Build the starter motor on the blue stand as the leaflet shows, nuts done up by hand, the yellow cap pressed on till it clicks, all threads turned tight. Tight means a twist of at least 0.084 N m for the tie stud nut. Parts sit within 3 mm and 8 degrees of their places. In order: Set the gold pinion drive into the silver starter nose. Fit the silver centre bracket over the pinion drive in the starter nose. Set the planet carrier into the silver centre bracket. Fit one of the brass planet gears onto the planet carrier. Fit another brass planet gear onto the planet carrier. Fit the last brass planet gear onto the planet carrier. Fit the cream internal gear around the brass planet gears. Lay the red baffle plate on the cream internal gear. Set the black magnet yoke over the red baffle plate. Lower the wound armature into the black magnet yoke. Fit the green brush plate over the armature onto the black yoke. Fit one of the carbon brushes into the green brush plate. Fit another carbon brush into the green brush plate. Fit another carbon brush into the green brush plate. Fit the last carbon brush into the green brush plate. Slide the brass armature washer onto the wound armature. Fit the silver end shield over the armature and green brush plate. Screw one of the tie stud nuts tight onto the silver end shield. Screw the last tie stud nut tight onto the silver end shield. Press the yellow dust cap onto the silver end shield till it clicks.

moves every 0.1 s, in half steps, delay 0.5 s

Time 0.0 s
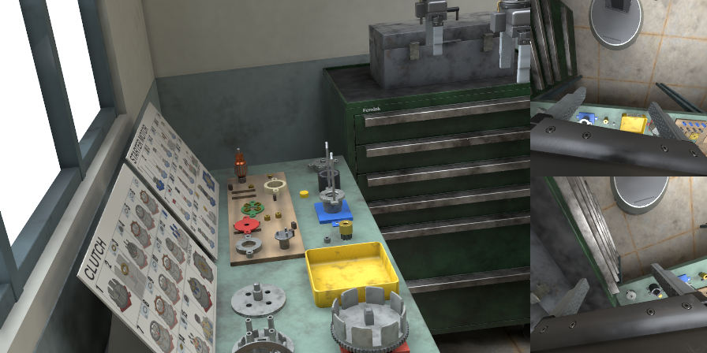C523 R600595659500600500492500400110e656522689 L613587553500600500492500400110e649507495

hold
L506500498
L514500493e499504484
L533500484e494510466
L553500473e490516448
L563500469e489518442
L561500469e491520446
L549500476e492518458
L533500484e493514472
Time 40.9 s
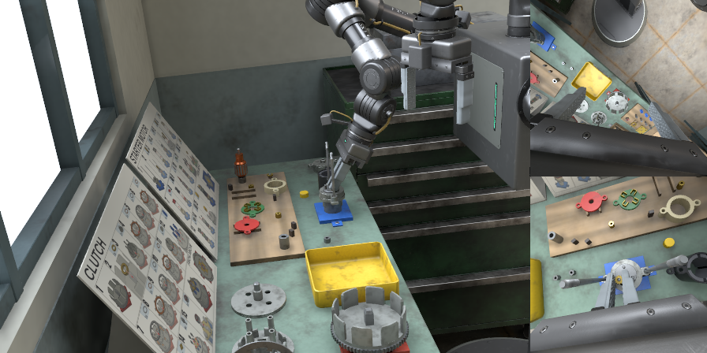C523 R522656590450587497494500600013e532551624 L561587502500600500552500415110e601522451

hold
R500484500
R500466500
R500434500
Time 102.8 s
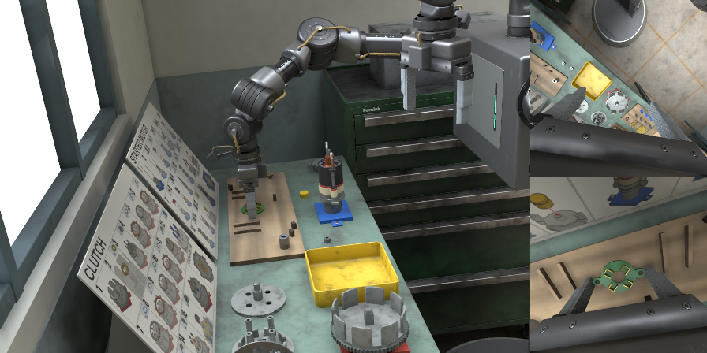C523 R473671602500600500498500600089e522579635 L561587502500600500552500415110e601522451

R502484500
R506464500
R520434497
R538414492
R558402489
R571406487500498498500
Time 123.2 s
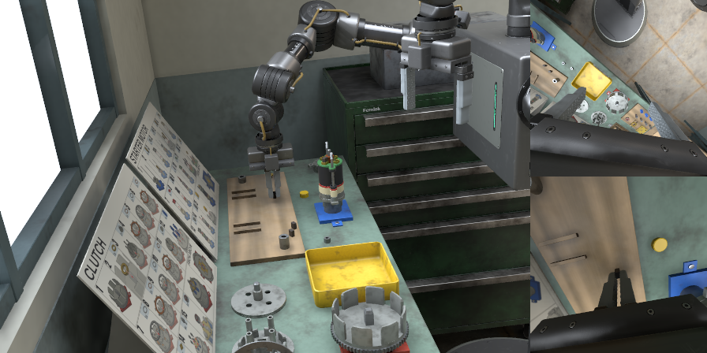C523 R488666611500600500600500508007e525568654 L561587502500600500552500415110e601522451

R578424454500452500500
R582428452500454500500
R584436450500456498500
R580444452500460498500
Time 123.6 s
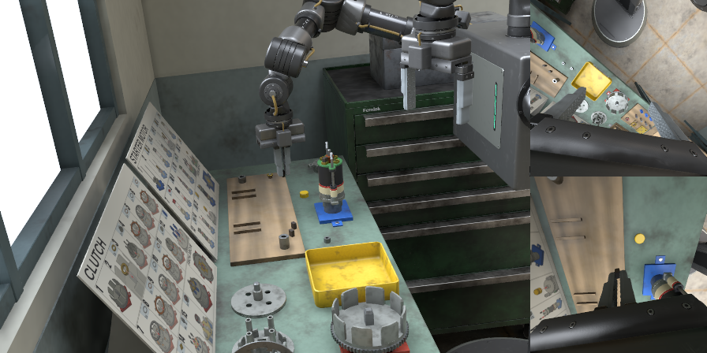C523 R498648605499600500595501532007e531554654 L561587502500600500552500415110e601522451

R568464459500470498500
R554486467500482498500
R533518480
R514542491500498500500
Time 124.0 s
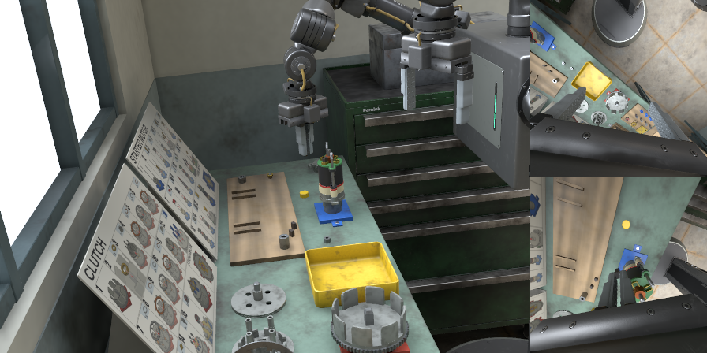C523 R513633596499600500580501561007e537542651 L561587502500600500552500415110e601522451

R502550498
R498540500e488520493
R500522500
hold
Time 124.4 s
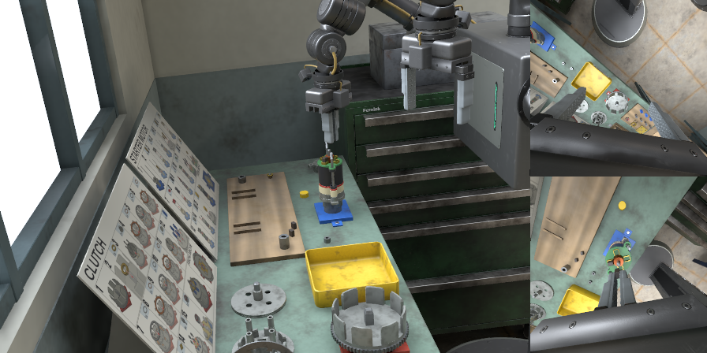C523 R526627589500600500567500574007e539538647 L561587502500600500552500415110e601522451

hold
hold
hold
hold
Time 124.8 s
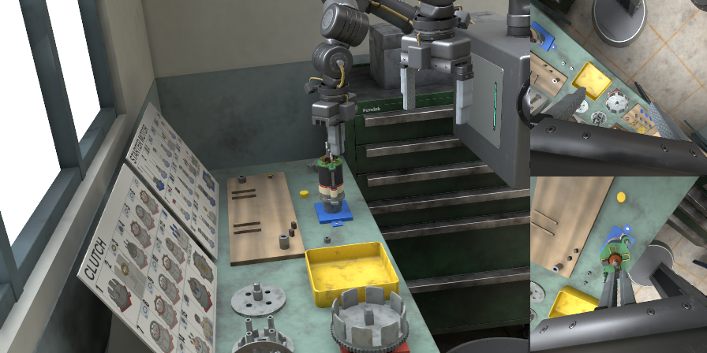C523 R527635588500600500567500574007e536543646 L561587502500600500552500415110e601522451

hold
hold
hold
R498502500
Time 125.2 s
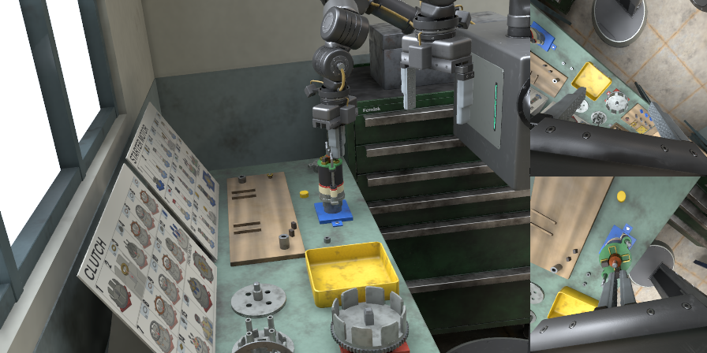C523 R527636588500600500567500574007e536543646 L561587502500600500552500415110e601522451

R498504502
R498506502
R500506500
R500508500
R500510500
R500508500
hold
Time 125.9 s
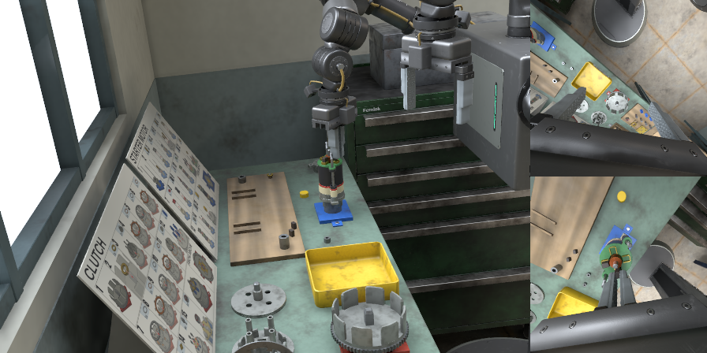C523 R527636589500600500567500574007e536543646 L561587502500600500552500415110e601522451

hold
hold
hold
R500500500498500500510
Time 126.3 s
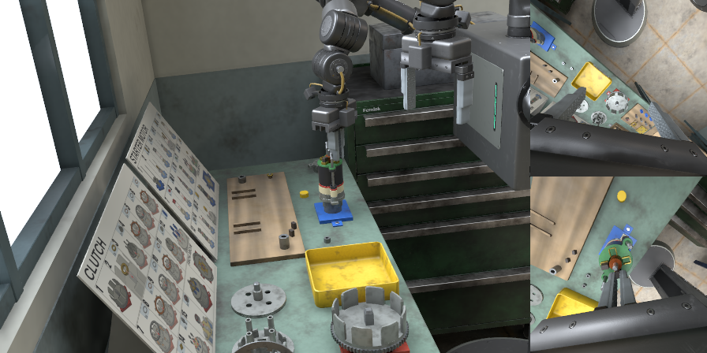C523 R527638589500600500567500574007e535544646 L561587502500600500552500415110e601522451

R500500500498500500506
hold
hold
hold
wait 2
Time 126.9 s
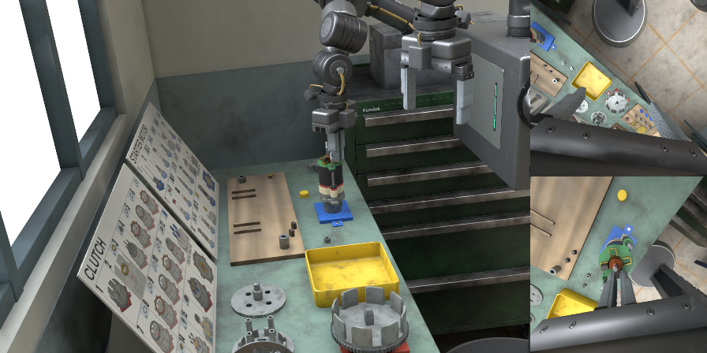C523 R527638588500600499567501574017e535545646 L561587502500600500552500415110e601522451

hold
R502486500
R500468500
R494444496500504500500
R484432493500506500500
R465446482502508500500
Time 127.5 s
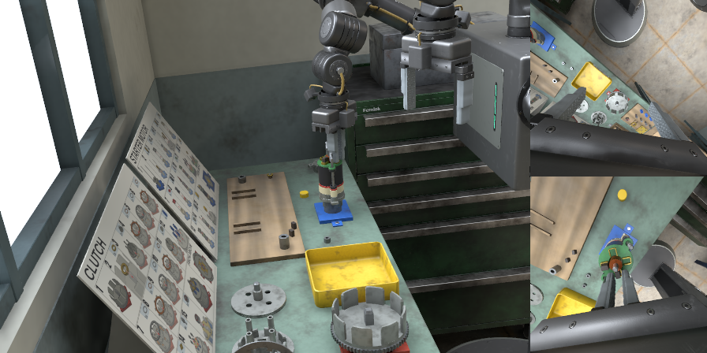C523 R527638589500600499567501574013e535545646 L561587502500600500552500415110e601522451

R449476470502510500505
R434520463500512498500e483518447
R426552462500514500500
R428574463500516500500
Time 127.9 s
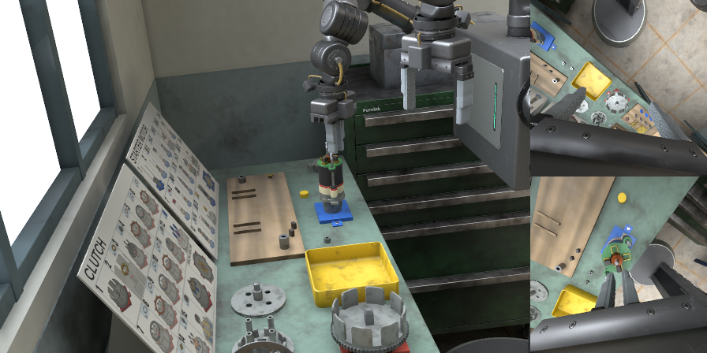C523 R525629588500600499569501573013e538539647 L561587502500600500552500415110e601522451

R434584467500518502500
R442592469500518502500
R449594472500516502500
R459592478500514502500
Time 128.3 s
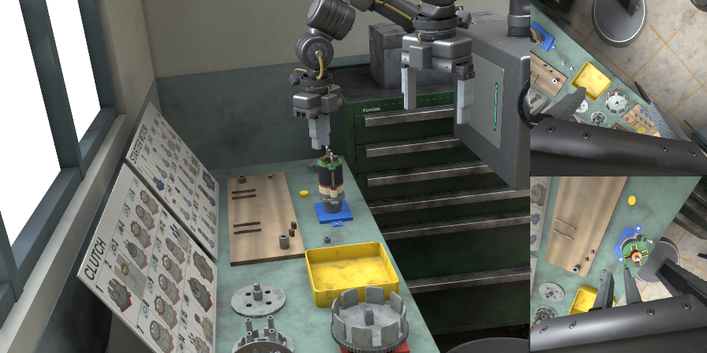C523 R514630581501600500574500567018e536542637 L561587502500600500552500415110e601522451

R469584485500512502500
R482564491500510502500
R492540496
R498520498498504500500
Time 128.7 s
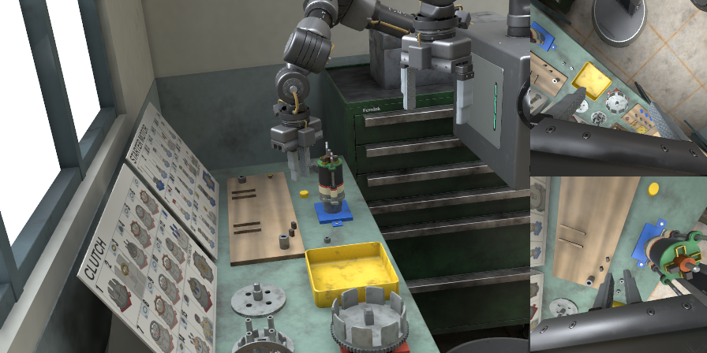C523 R502647575501600500581500558018e529555627 L561587502500600500552500415110e601522451

hold
hold
hold
hold
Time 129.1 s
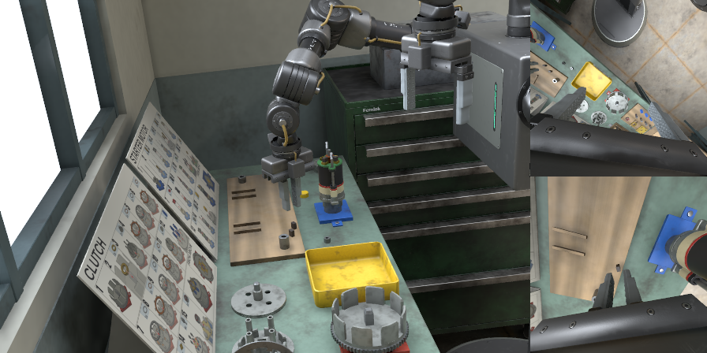C523 R497660572500600500585500553018e526566622 L561587502500600500552500415110e601522451

hold
hold
R500508502
R500518502
R500534502e496518492
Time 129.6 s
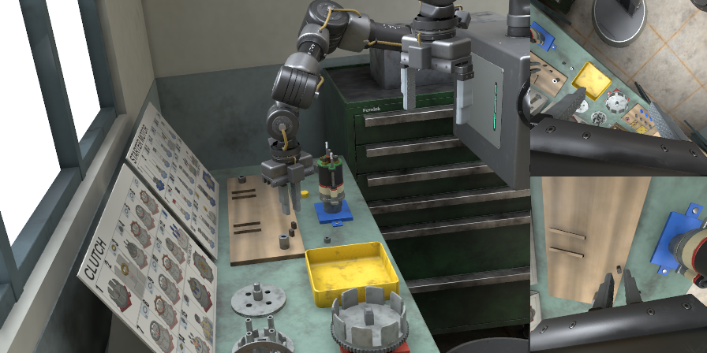C523 R497661572500600500586500552018e526567623 L561587502500600500552500415110e601522451

R498540502
R500536500
R500524500
R500512500
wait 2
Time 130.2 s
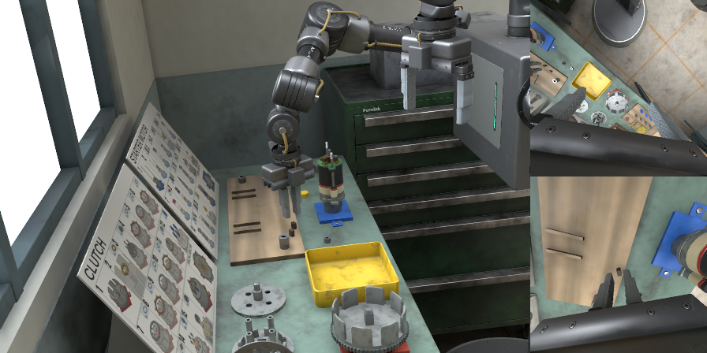C523 R497665573500600500586500552018e525570622 L561587502500600500552500415110e601522451

R500500500502500500482
hold
hold
hold
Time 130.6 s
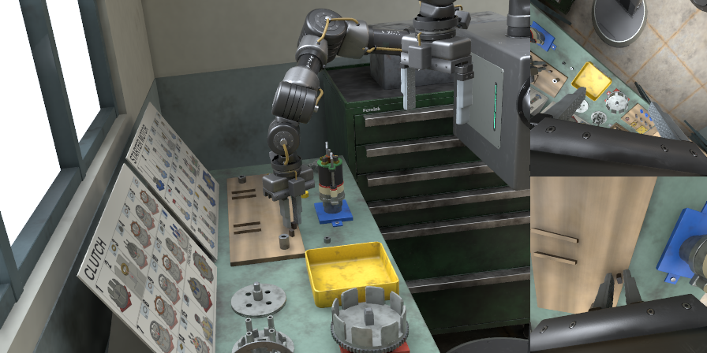C523 R497670573500600500586500552018e525572622 L561587502500600500552500415110e601522451

hold
hold
R500484500
R502464502500498500500
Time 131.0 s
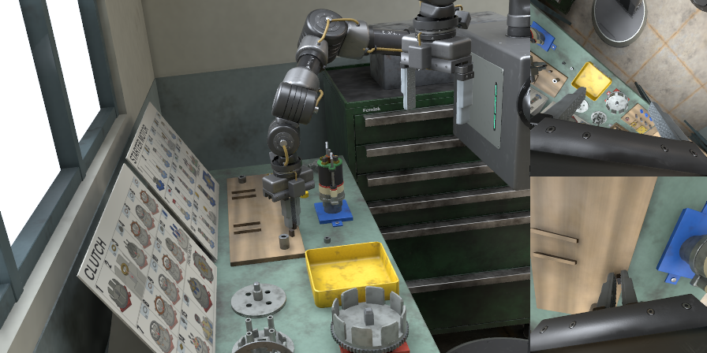C523 R497670573500600500586500552007e525572621 L561587502500600500552500415110e601522451

R508432510498494500500
R517408517500488500500
R528396531500482500500
R538400540500478500500e529416553
R549408552500478498500e533418566
R555416559500478498500
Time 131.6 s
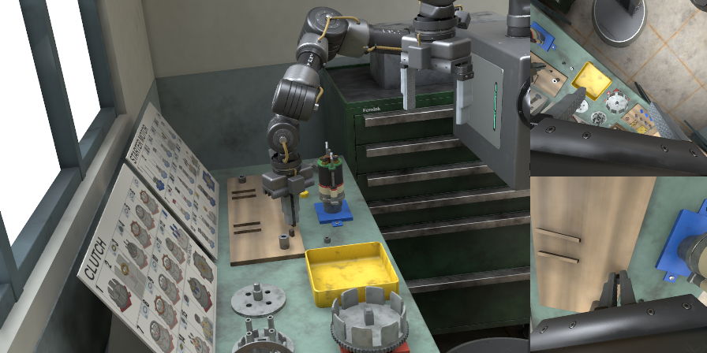C523 R497665573500600500585500553007e526567623 L561587502500600500552500415110e601522451

R561430567500478498500
R561446569500480500500
R553470558502486498500
R538492542502492498500
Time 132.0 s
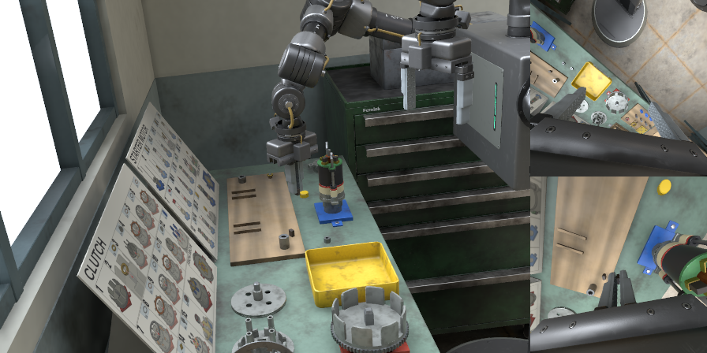C523 R503646579499600500578501563007e531551634 L561587502500600500552500415110e601522451

R521514523
R508524508
R502520502
R500508500
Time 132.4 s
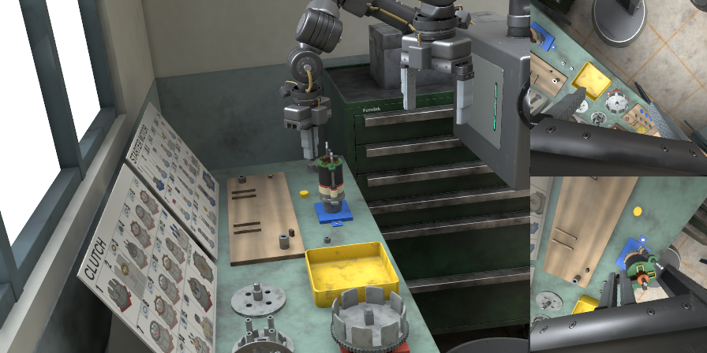C523 R514633592499600499568501573007e537542649 L561587502500600500552500415110e601522451

hold
hold
hold
hold
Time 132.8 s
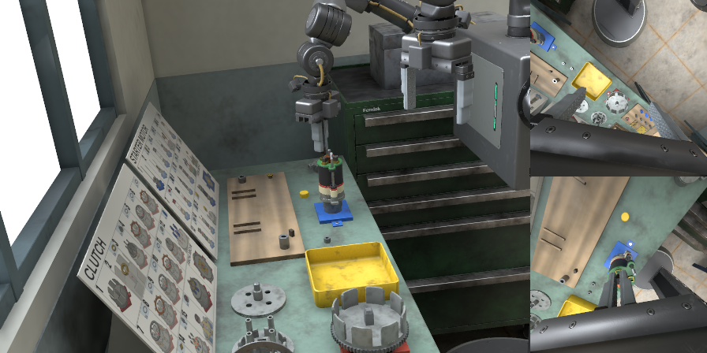C523 R518635596500600500567500574007e536543652 L561587502500600500552500415110e601522451

hold
hold
hold
R500502500
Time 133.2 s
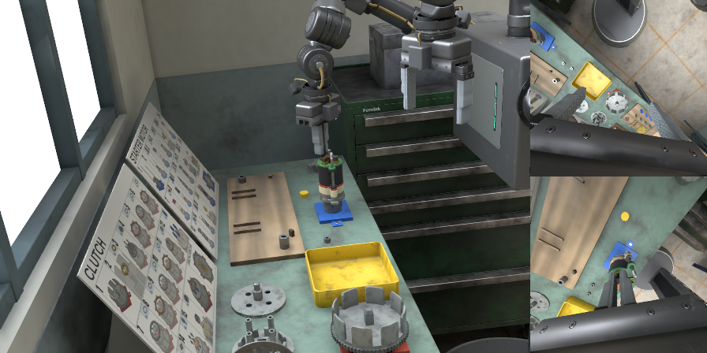C523 R518636596500600500567500574007e536543652 L561587502500600500552500415110e601522451

R500504500
R500506500
R502508500
R502510500
R500510500
R500506500
hold
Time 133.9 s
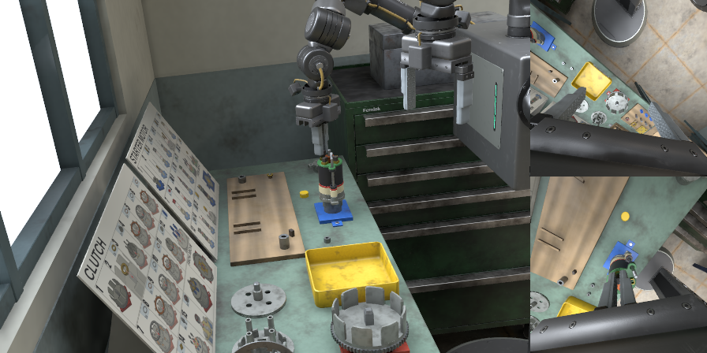C523 R518636596500600500567500574007e536544652 L561587502500600500552500415110e601522451

hold
R500500500
hold
hold
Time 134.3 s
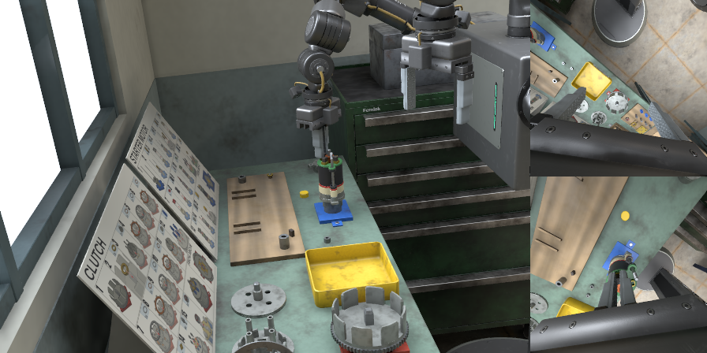C523 R518638596500600500567500574007e535545652 L561587502500600500552500415110e601522451

R500500500500500500510
R500500500500500500506
hold
hold
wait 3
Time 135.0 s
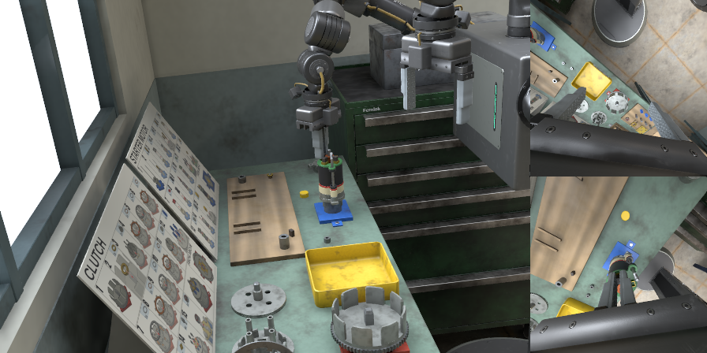C523 R518638596500600500567500574016e535545652 L561587502500600500552500415110e601522451

hold
R500482500
R498466496e516474495
R489456481500502500500
R478462461500506500505
R461488436500510500500
R448520418500514500500
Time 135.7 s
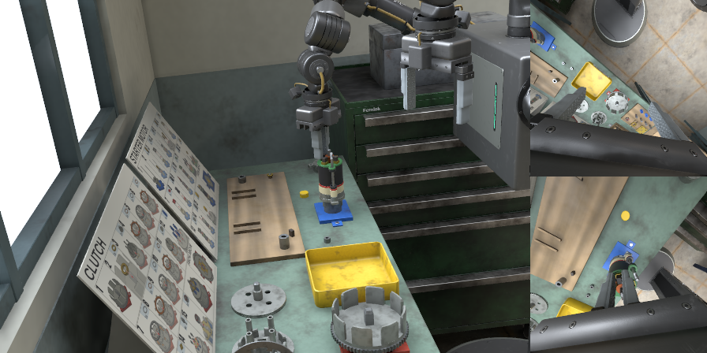C523 R518637596500600500567500574013e536545652 L561587502500600500552500415110e601522451

R444550413500516500500
R444564415500516502500
R448576420500516502500
R454582426500516502500
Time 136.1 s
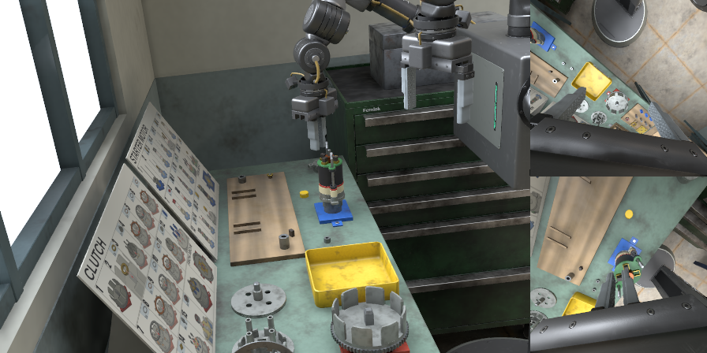C523 R514630589500600500570500572015e537541644 L561587502500600500552500415110e601522451

R463586440498514502500
R470584453498514502500e487566441
R481568473
R489546486500506500500
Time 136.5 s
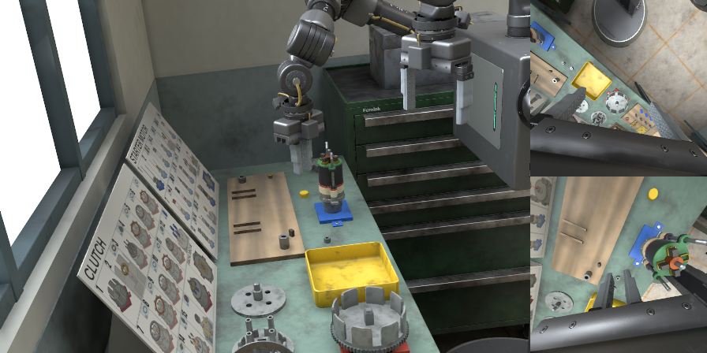C523 R504642572500600501577499564018e531552625 L561587502500600500552500415110e601522451

R498522496500504500500
hold
R500502500
hold
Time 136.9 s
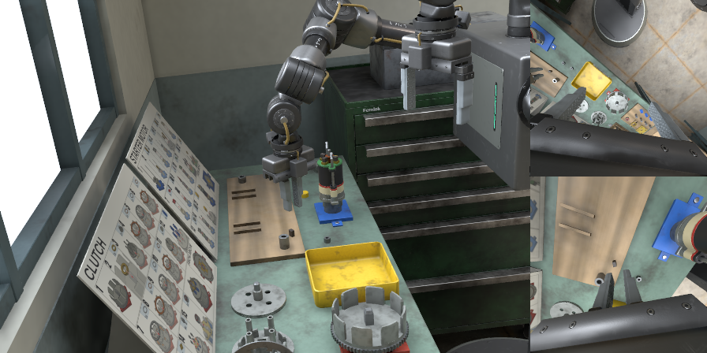C523 R498657562500600500582500557018e529565612 L561587502500600500552500415110e601522451

hold
hold
hold
R500508500
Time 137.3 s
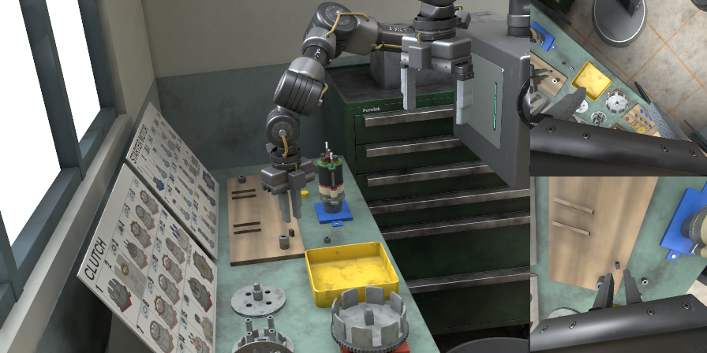C523 R497660562500600500583500556018e529567611 L561587502500600500552500415110e601522451

R500518500
R500534500
R498542500500502502500
R500538500
R500524500
R500512502
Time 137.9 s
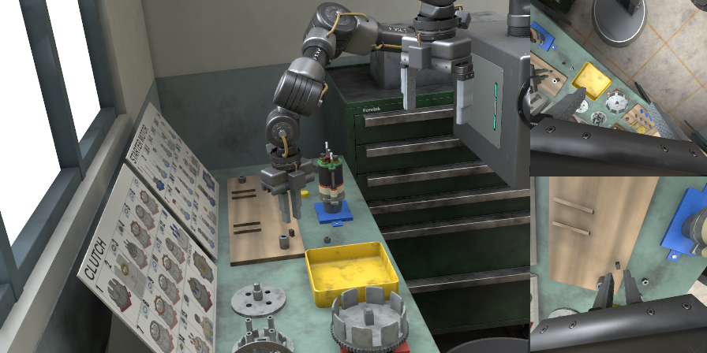C523 R497661562500600500583500556018e528568611 L561587502500600500552500415110e601522451

hold
hold
R500498500498500500482
hold
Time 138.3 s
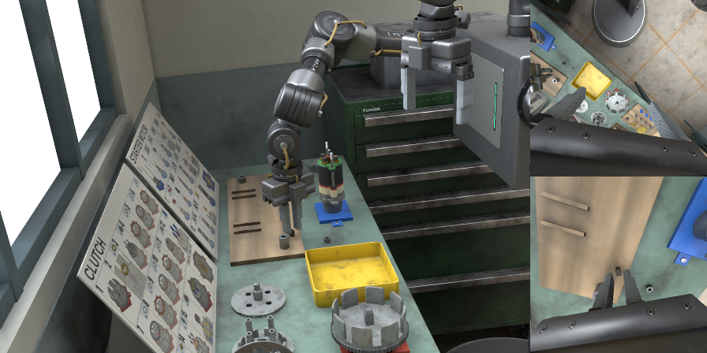C523 R497669562500600500584500555018e527573610 L561587502500600500552500415110e601522451

hold
hold
hold
hold
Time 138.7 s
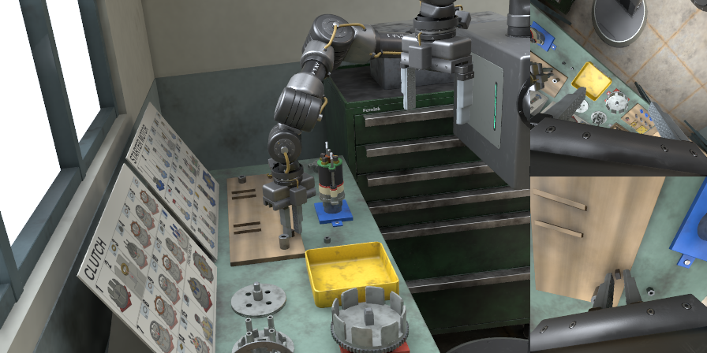C523 R497670562499600500584500555018e527574611 L561587502500600500552500415110e601522451

hold
hold
R500486500
R502468500500496500500
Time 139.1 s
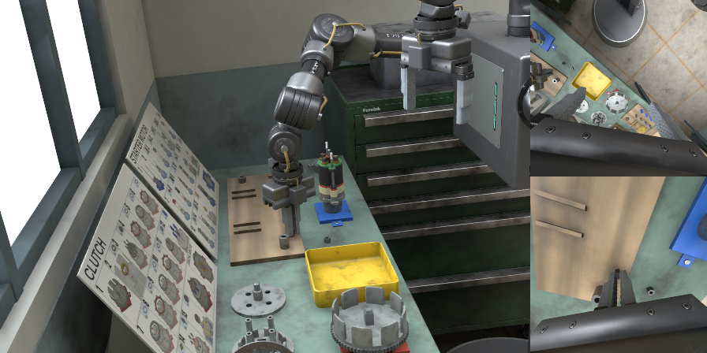C523 R497669562499600500584501555007e527574611 L561587502500600500552500415110e601522451

R506440506500482500500
R513422513502462498500
R517412521502442500500
R523414529500430500500e528412531
R532418537500424500500
R536422542500422498500
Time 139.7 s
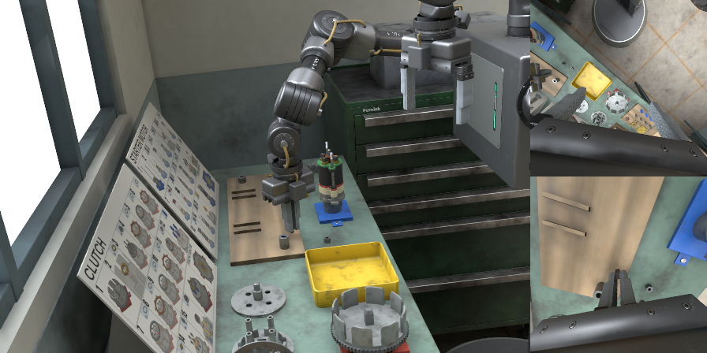C523 R497664562499600499581501559007e528569612 L561587502500600500552500415110e601522451

R540428546500420498500
R542434550500420498500
R547442554500422500500
R549446558500422500500
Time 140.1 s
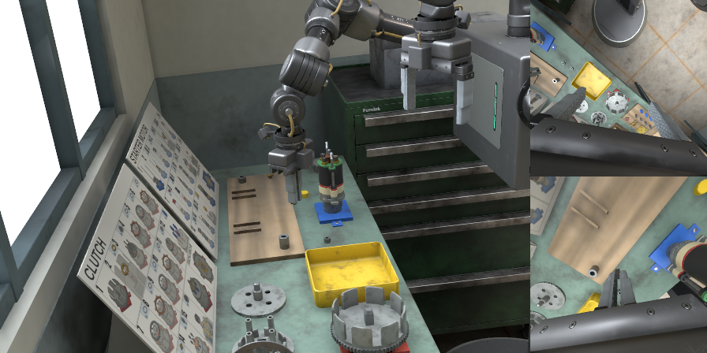C523 R502647567499600500548501588007e533553618 L561588502500600500552500415110e601522451

R553454562500422500500e545440560
R555462563502422500500
R557480565502426500500
R553498562500434498500
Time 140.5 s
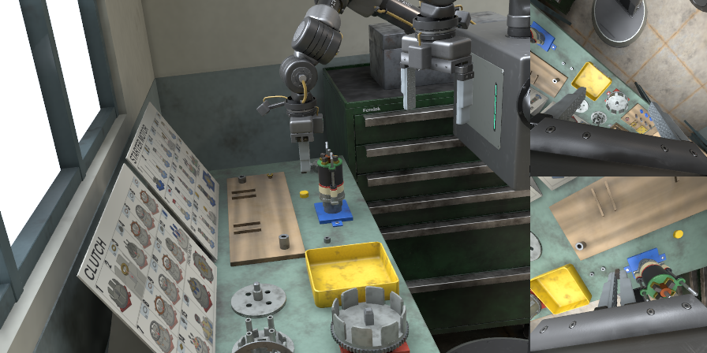C523 R510634577500600500495500600007e539538629 L561587502500600500552500415110e601522451

R540526548500450498500
R526546533500468500500
R513550515
R504536504500496500500
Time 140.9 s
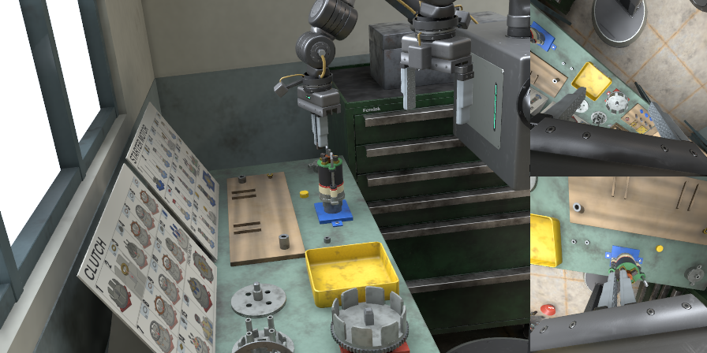C523 R521626590499600500445499584007e548528642 L561587502500600500552500415110e601522451

R500520500
hold
R500502500500500500500
R500500500
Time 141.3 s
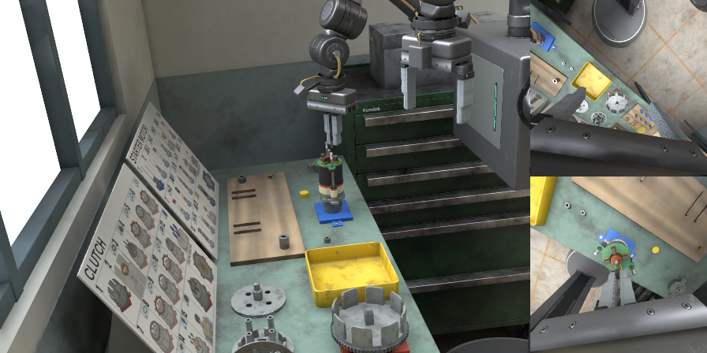C523 R527633597500600500426500567007e547529648 L561587502500600500552500415110e601522451

hold
hold
hold
hold
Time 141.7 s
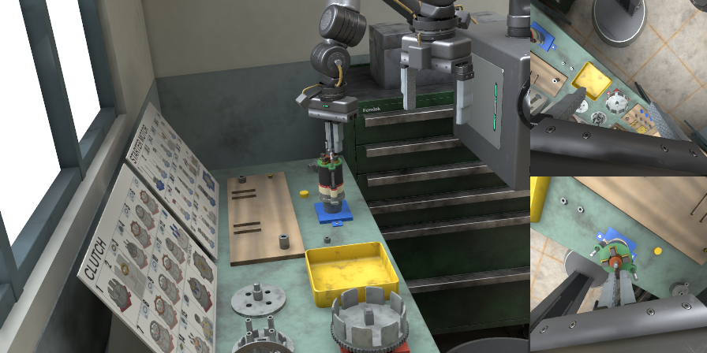C523 R527636597500600500426500567007e545531648 L561587502500600500552500415110e601522451

hold
R498500500
R498502498500500498500
R498504498
R498506498
R500508500e498500494
R500510500
hold
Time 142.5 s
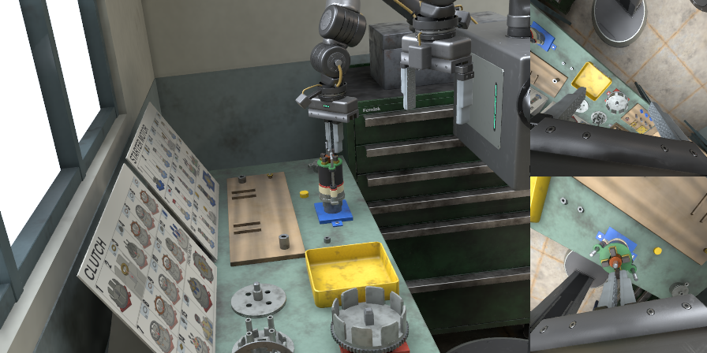C523 R526636597500600500426500567007e545531648 L561587502500600500552500415110e601522451

R500504500
hold
hold
hold
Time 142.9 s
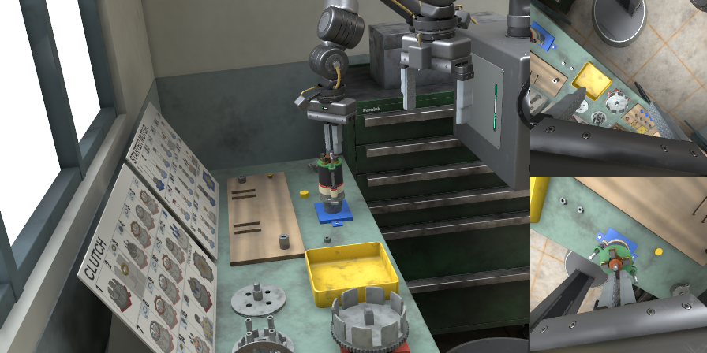C523 R526637597501600500426501567007e544532647 L561587502500600500552500415110e601522451

R500498500500500500510
R500500500500500500506
hold
hold
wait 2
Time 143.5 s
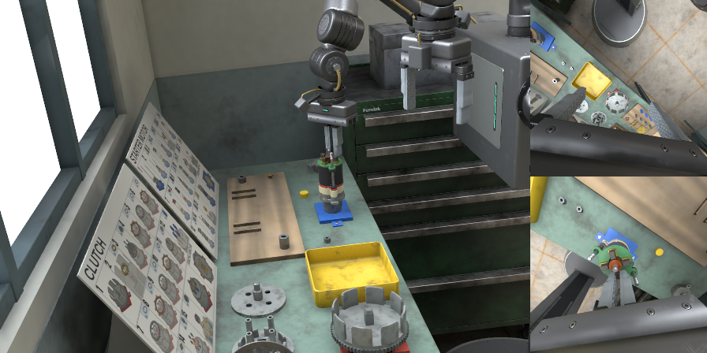C523 R526638597501600500426501567007e544532647 L561587502500600500552500415110e601522451

hold
hold
R500482500
R500466500
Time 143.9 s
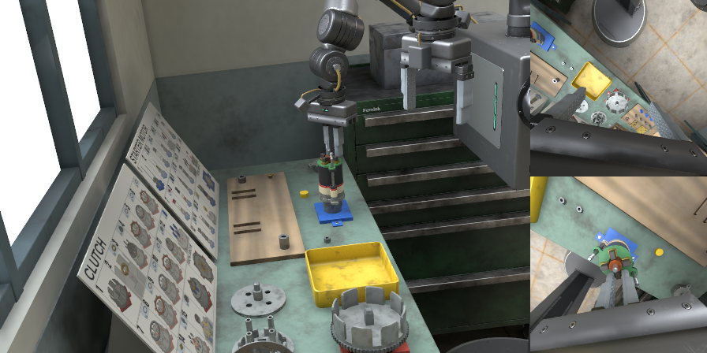C523 R526638597501600500426501567013e544532647 L561587502500600500552500415110e601522451

R500450502
R498448506500500500515
R481460525498496502500
R462484548496490502500e503510554
R443506571492480506500e486538585
R432524585488470509500e479558603
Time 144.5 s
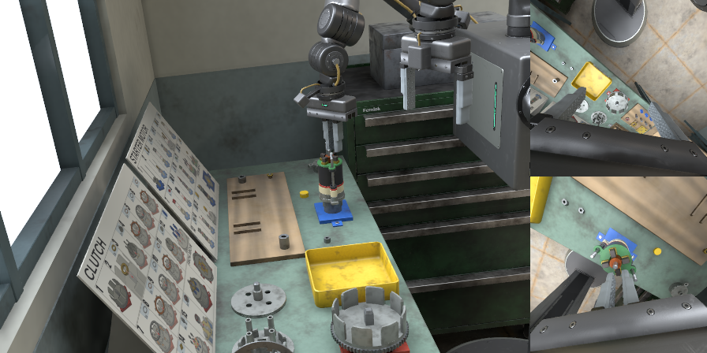C523 R526632597501600500426501567013e547529648 L561587502500600500552500415110e601522451

R430534589486464511500e481572613
R430538589486464511500e487582611
R434540585484464509500e493584600
R434544583484462509500e498582590
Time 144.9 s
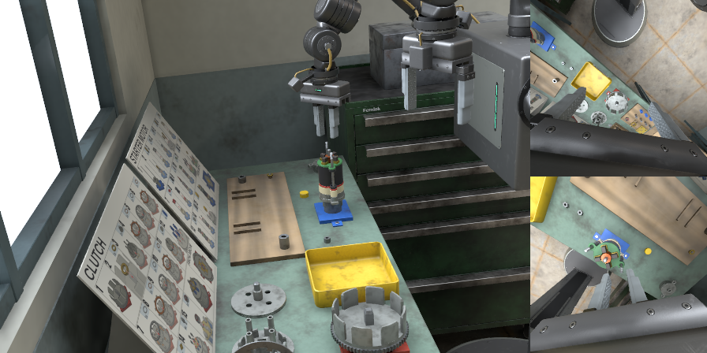C523 R520628604499600497421501562028e548530658 L561587502500600500552500415110e601522451

R436548581484462507500e500578574
R438552581484462507500e499580562
R440558577482462505500e496576548
R443562573482464505500e494568532
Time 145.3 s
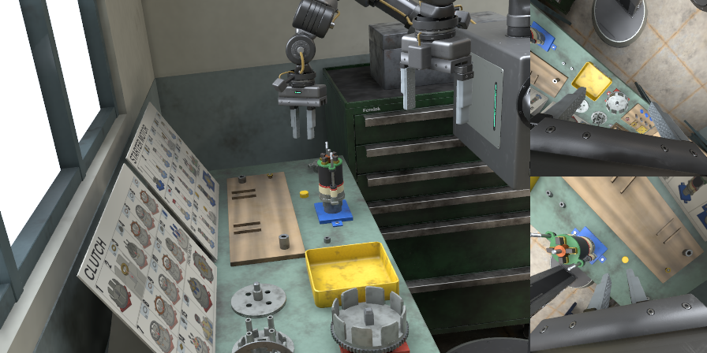C523 R506635622495599486409501541028e545545679 L561587502500600500552500415110e601522451

R451564562484466505500e487566517
R460562550486470503500e482560505
R477552531490478502500
R491536514494486502500
